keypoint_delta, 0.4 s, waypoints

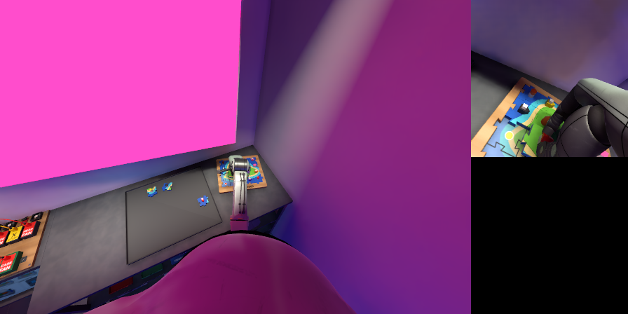R -16 810 572, -4 100 4, -6 -4 100, 2, tips 19 39 148, 22 68 151, 8 54 75, -13 51 67. Base. Head 9 50. Camera 868, 0 76 65, 100 0 0

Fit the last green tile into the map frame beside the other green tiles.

R500509498500500507500500498t501511497i502488496m500500500r500499501 B500500500
